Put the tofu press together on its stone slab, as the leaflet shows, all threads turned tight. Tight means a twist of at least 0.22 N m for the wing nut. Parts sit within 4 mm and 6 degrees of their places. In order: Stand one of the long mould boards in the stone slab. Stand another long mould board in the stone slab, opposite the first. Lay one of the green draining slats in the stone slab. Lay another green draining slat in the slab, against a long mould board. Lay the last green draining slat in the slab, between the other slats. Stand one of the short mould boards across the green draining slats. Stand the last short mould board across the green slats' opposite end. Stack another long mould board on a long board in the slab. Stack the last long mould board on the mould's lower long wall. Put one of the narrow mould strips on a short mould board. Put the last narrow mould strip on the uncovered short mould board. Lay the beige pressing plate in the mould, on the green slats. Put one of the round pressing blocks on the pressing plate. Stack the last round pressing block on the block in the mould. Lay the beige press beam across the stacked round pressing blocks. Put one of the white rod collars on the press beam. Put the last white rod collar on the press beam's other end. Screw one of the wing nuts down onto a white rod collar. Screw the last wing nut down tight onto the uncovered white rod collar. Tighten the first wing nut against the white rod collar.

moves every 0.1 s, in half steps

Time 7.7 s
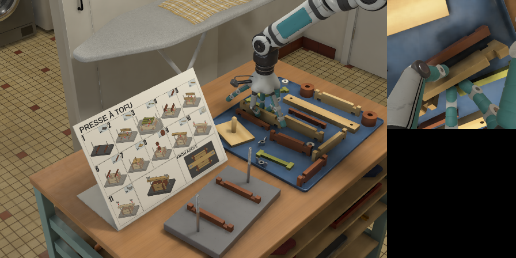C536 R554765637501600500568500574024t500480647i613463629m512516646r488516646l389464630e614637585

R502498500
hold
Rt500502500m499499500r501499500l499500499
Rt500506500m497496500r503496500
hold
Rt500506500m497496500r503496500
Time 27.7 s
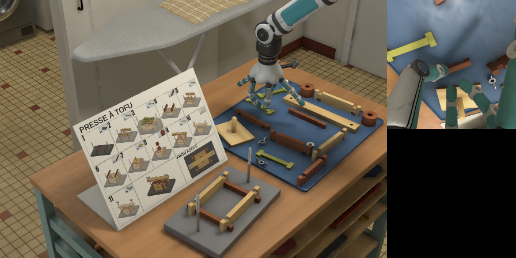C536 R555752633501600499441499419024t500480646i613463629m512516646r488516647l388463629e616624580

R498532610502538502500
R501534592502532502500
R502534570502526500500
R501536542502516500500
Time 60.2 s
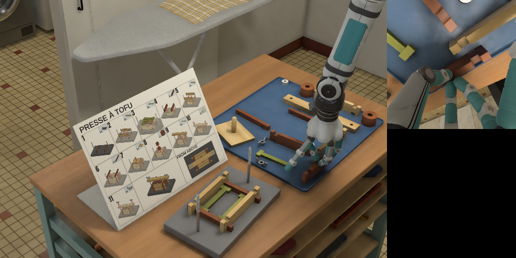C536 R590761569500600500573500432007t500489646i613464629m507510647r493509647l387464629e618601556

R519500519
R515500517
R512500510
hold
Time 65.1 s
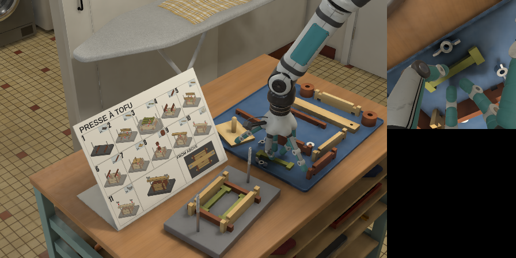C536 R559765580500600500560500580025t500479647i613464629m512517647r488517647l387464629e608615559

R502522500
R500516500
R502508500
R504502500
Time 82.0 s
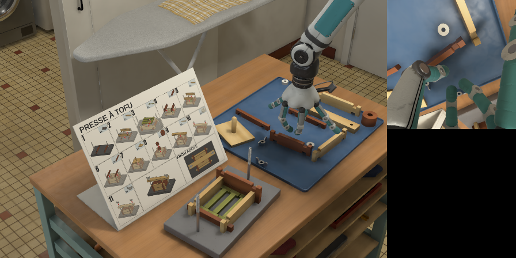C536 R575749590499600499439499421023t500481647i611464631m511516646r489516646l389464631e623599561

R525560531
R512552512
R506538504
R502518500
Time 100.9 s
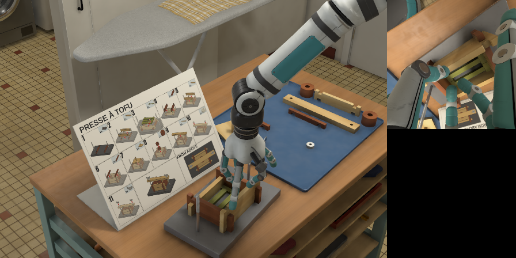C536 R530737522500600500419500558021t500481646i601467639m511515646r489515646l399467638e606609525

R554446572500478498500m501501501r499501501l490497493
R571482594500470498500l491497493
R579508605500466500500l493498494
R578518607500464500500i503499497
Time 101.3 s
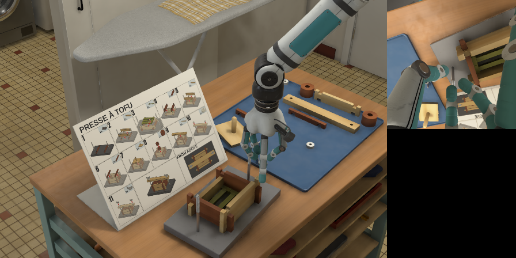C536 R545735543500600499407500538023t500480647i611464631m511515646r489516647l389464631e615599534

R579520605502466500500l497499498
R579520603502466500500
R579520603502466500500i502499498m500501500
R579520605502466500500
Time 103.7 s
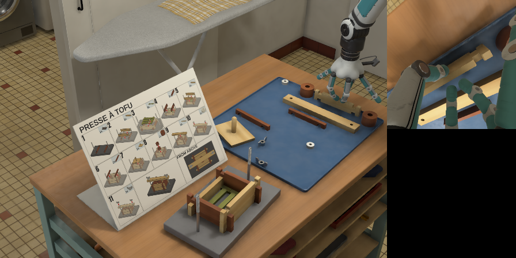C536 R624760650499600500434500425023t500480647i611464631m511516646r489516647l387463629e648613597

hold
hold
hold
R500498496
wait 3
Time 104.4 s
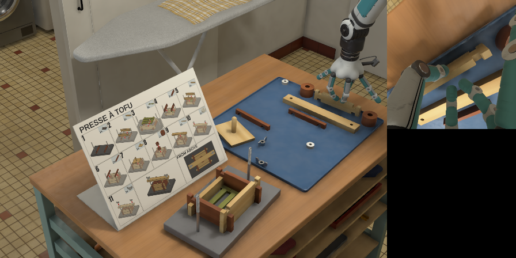C536 R623760650499600500434500425023t500480647i611464631m511516646r489516647l387463629e648613597

R500508498
R500516498500500498500
R500518498
R500516498
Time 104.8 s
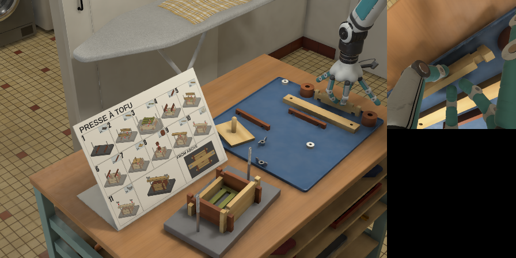C536 R623763650500600500434500425023t500480647i611464631m511516646r489516647l387463629e647615598

R502510498
hold
hold
R500498498
Rt500502500m500499500r501499500
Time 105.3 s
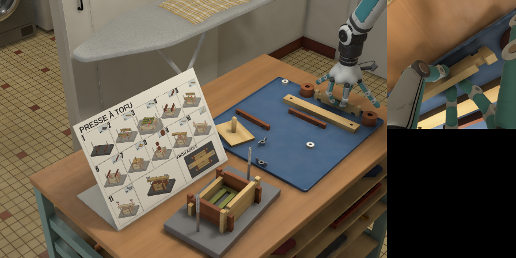C536 R623764650500600500434500425023t500480647i611464631m511516646r489516647l387463629e646616599

Rt500505500m498496500r503496500
Rt500505500
Rt500505500m497496500r503496500
Rt500504500m497496500r502496500
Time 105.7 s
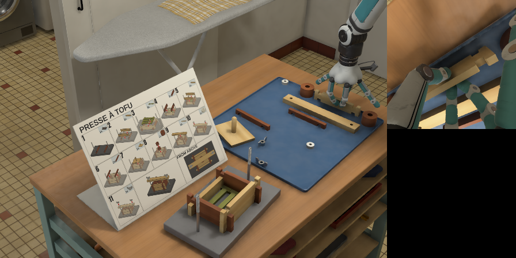C536 R623764650500600500434500425014t500486647i611464631m509512647r492512647l387463629e646616599

Rt500505497i501500499m498497498r503496497
Rt500513492i499500501m494491494r507490493l504501504
Rt500519487i495501504m491487490r510486489l506502505
R500494498t500516490i493502506m492489492r508488492l506502505
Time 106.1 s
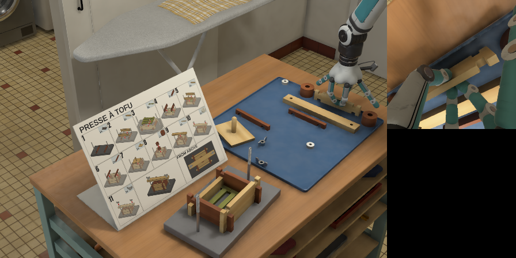C536 R623764650500600500434500425009t500488646i608465634m507511645r494510646l392465633e646616599

R494476492500498500500t500517489i493502506m492488491r508487491l506502505
R485458481500494500500t500518488i494502505r508486490l506502505
R461452459500484500500m492487491l506502505
R438456434498474500500t500519488i497501502r508485490l506502504
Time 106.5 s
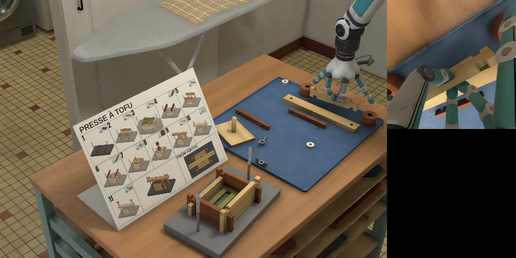C536 R617756644500600500441500419008t500488645i602467639m507510645r494510645l398467638e645610594

R419462417500466500500t500519487l505502503
R411468409500462502500m492487490l503501502
R411472407498462502500l505502503
R413474409498462500500
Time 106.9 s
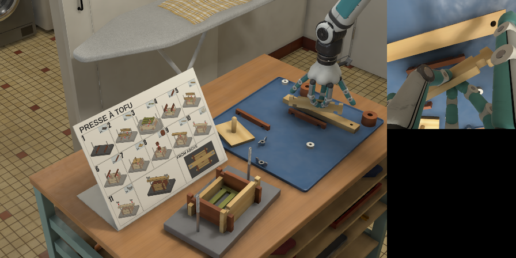C536 R597749624500600500466500406008t500488645i597468642m507510645r494510645l404469642e636603582

R411474409500462500500
R411472409500462502500m492486491r509484489l503501501
R413472407498462502500
R413472409498464500500t500520487l503501501
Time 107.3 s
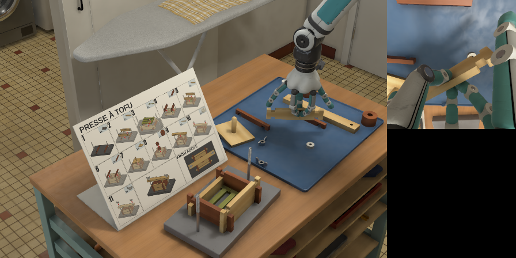C536 R577744604500600500495500400008t500488645i597468642m507510645r494510645l408470644e627600569

R411474411498464500500m492486490r508484489l504501502
R411474411498462502500
R413474409498462502500
R413472409500462502500t500519488i503499498m493487491r508485490
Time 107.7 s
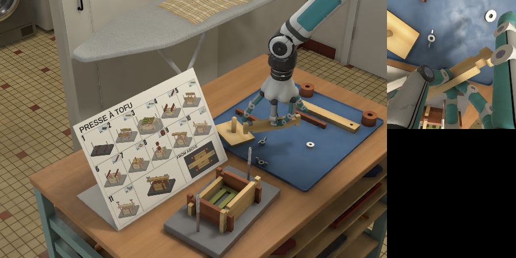C536 R556738583500600500524500403008t500488646i597468642m507510645r494510645l411471645e620600557

R413472411500462502500
R413472411498462502500
R411472411498462500500t500518488m494487491r507485490
R413472411498462500500
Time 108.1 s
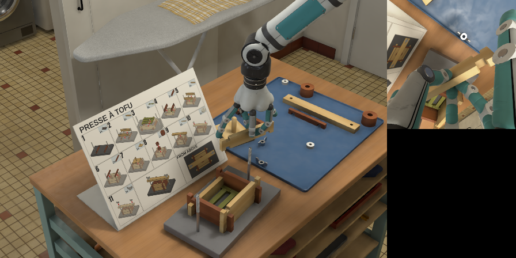C536 R536732563501600500551500414008t500488646i599468641m507510645r494510645l411471645e613603546

R413472411498464502500
R413476411498464502500t500517489m494488492r506486491
R417492413500464502500
R425512421500466502500
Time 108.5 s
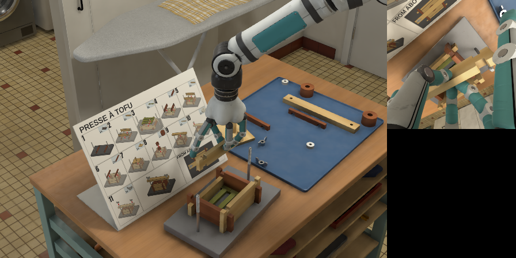C536 R516730544500600500573500432008t500488646i599468641m507510645r493510646l411471646e604612537

R448540444498476502500
R473562471498488502500
R490560490500496502500
R500544498
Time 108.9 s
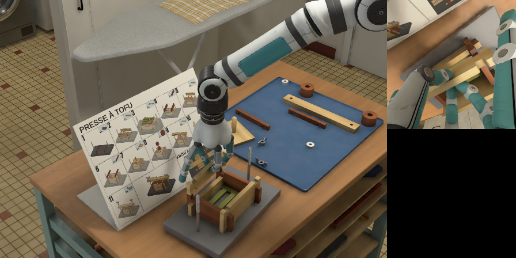C536 R510742537500600500579500439008t500488646i599468641m507510645r493510646l411471646e597625533

R504522500
hold
Rm495488493r506485491
hold
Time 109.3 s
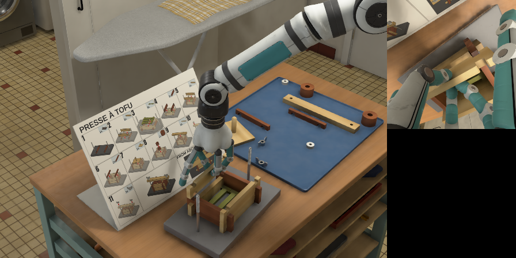C536 R510744537500600500579500438008t500488646i599468641m507510645r493510646l411471646e597626533

hold
hold
R504496502
R506496504m496488493r505486491
hold
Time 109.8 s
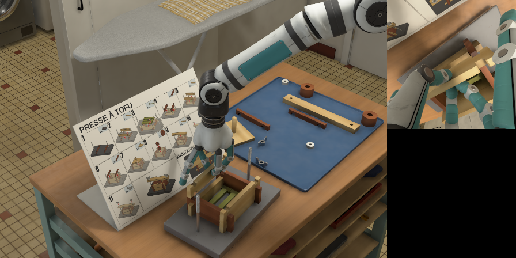C536 R510744538500600500579500438008t500488646i599468641m507510645r493510646l411471646e597626533

hold
hold
R504500498
R504502496498498502500
R504504496
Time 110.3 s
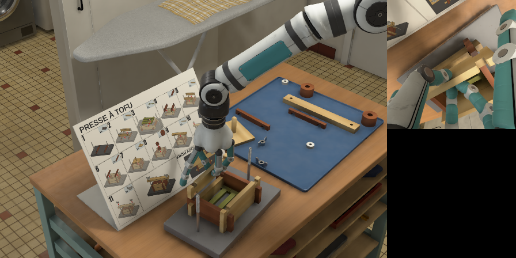C536 R510744537499600499579500439008t500488646i599468641m507510645r493510646l411471646e597626533

R504504498500498502500
R504508500
R504508500
R502508500
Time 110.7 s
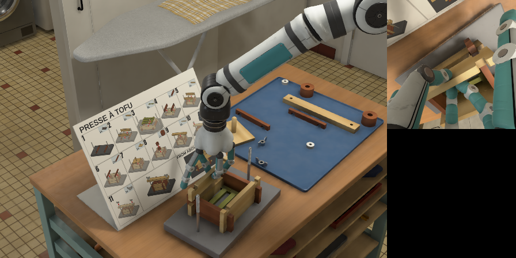C536 R510746537499600499580501440008t500488646i599468641m507510645r493510646l411471646e596627533

R502508500
R504510500
R504510500
R504508500
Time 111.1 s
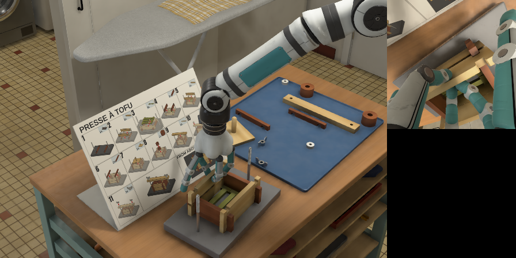C536 R510749537499600499580501440008t500488646i599468641m507510645r493510646l411471646e596628533

R502508500
R502506502
Rr504485491
R504500500
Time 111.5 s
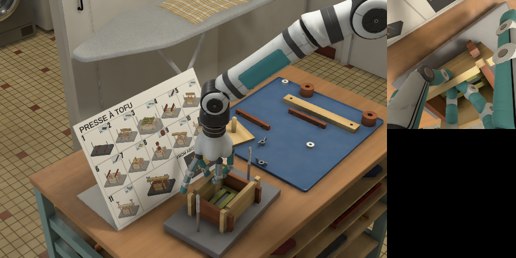C536 R510751537499600499580501440008t500488646i599468641m507510645r493510645l411471646e595629533

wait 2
R504498500t500511494m498492496r503491495
Rt500502499i501500500m500499499r500498499
Rt500499500m500501500r500501500
Rm500501500
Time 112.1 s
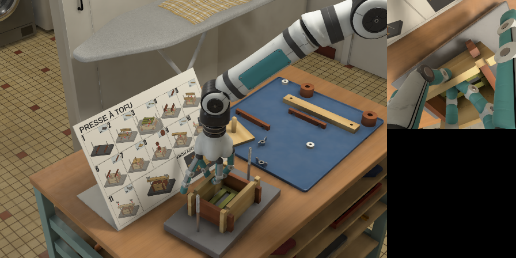C536 R510751537499600499580501440011t500486646i599468641m508511645r493511646l411471646e595629533

Rt500500499m501500500r499500500
R502496502t500499500i499500501m501501500r499500500
R502492502t500496500m503503500r497503500
R504488500t500496499i499500501r497503499
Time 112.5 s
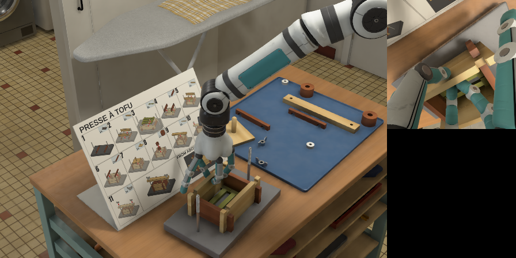C536 R510750537499600499580501440016t500483646i599468641m509513645r491513646l411471646e595629533

R504470500
R504448500t500498500i506498496r498502500l490497495
R506422504500502500500i509497493m501501501r499502501l487496492
R516408515500508500500t500499501i507498495r499501501l483495489
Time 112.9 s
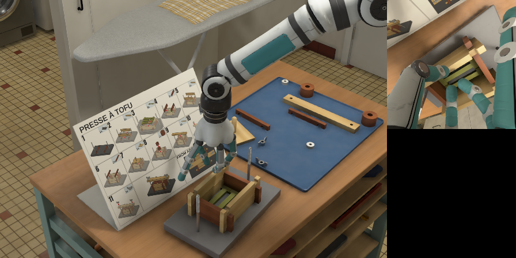C536 R511737538498600499579501438022t500481646i603466638m511515646r489515646l402468640e598622533

R542428547500528500500i510497492m501501501r499501501l485495489
R569460578500546498500
R583484593500554498500i507498494l493498494
R585494595500558498500
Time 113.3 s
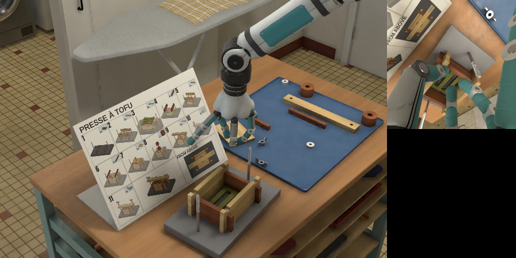C536 R526729555499600500553501415023t500480646i611464631m511516647r489516646l389464631e608608540

R585498593500558500500l498499498
R583498593500558500500
R581496597500558498500
R573496603500558498500
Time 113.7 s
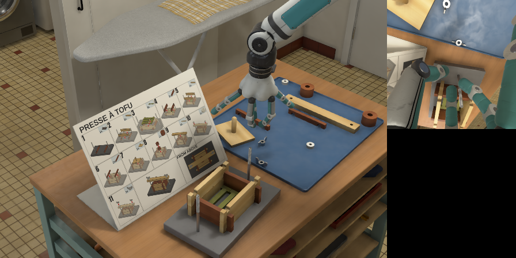C536 R543729576499600500510500400023t500480646i612464630m511516647r489516646l387463629e616600549

R546498612500558498500
R520498621500558498500
R506498626500556498500
R500498626502556498500
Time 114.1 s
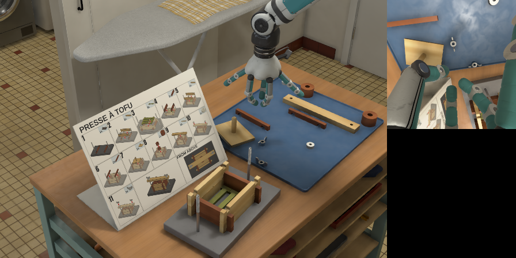C536 R547729603500600499466499406023t500480646i612464630m511516647r489516646l387463629e619603561

R500498626502556500500
R500502622500556500500
R500526608500548500500
R499556586502538500500
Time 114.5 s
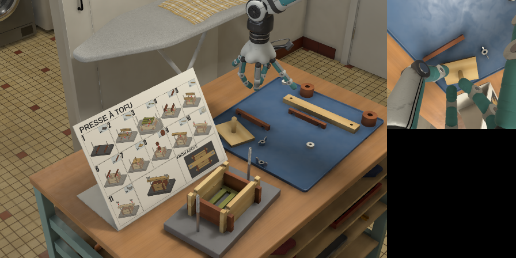C536 R547733628500600499432500426023t500480646i612464630m511516647r489516646l387463629e617616574

R500586548502522500500
R502602514
R502598498
R502582496
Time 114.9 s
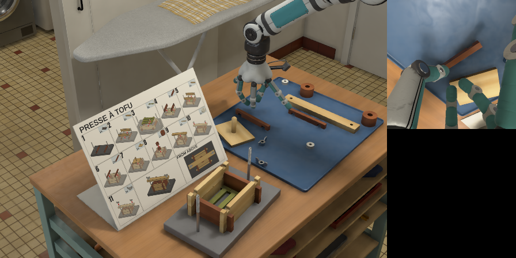C536 R547755632501600499428500431023t500480646i612464630m511516647r489516646l387463629e613631581

R502562496
R502542498
R502520500
R502506500
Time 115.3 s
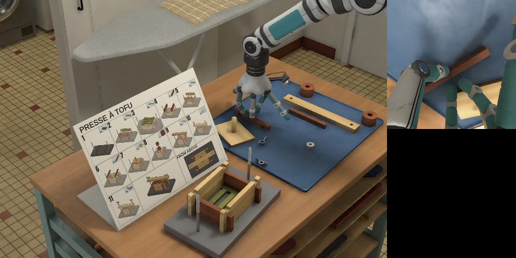C536 R547763632500600500428500431023t500480646i612464630m511516647r489516646l387463629e611638582

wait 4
R502498498
hold
hold
hold
R502508500
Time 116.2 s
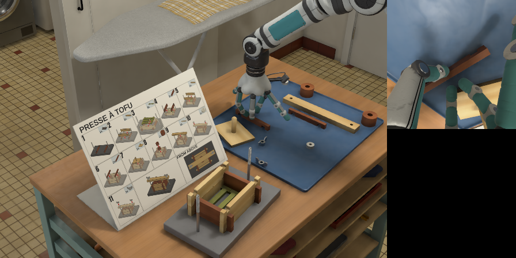C536 R546763632500600500428500431023t500480646i612464630m511516647r489516646l387463629e611638582

R500518498
R500522498
R502518500
R504510500
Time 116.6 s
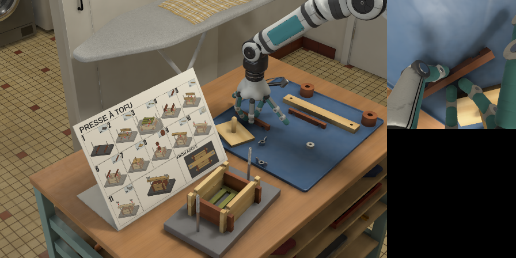C536 R546768632500600500428500431023t500480646i612464630m511516647r489516646l387463629e610642582

hold
hold
Rt500501500m499499500r501499500
Rt500505500m497496500r503496500
hold
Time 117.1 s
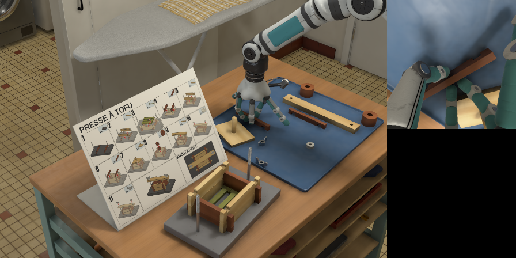C536 R546768632500600500428500431018t500483647i612464630m510514647r490514647l387463629e610642582

Rt500505500m497496500r503496500
Rt500501500m499499500r500499500
Rt500507496i499500501m496494496r504494496l502501502
Rt500516490i496501503m491488491r508488491l506502505
Rt500521486i493502506m488484488r512484488
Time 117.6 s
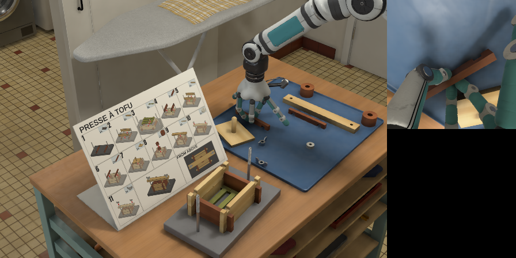C536 R546768632500600500428500431009t500487645i611464631m507510645r493510645l389464631e610642582

R502494500t500521486l506502505
R502476500i494502505m490484489r510485489l506502505
R502450500i494502505l506502505
R504422498t500520486i494502505m491484488l506502504
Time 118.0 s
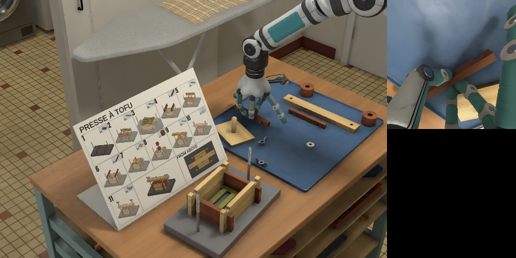C536 R546763632500600500428500431008t500488645i604466637m506510645r493510645l397466637e611638582

R504402496i494502504l506502504
R501388484i498501502r509485489l506502504
R497388466i499500501m491485489l507502504
R492410434500498500500i498501501
